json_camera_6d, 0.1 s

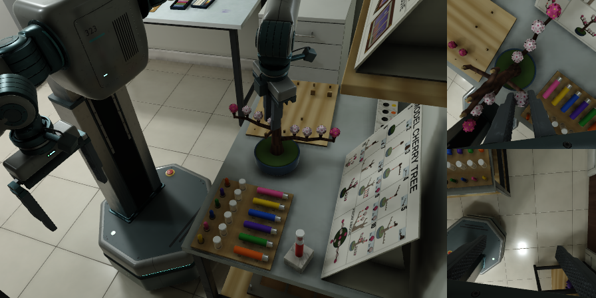R -307 106 766, 11 70 71, -55 63 -54, 128. L 129 -75 974, 8 60 80, 41 71 -57, 25. Camera 868, -11 -70 -71
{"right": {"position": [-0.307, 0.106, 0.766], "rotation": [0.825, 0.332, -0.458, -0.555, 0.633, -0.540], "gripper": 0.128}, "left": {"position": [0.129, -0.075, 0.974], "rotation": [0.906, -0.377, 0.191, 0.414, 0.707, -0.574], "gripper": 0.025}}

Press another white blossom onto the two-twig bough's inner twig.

{"right": {"position": [-0.306, 0.106, 0.766], "rotation": [0.825, 0.332, -0.458, -0.555, 0.633, -0.540], "gripper": 0.128}, "left": {"position": [0.130, -0.074, 0.976], "rotation": [0.909, -0.362, 0.207, 0.411, 0.695, -0.590], "gripper": 0.000}}
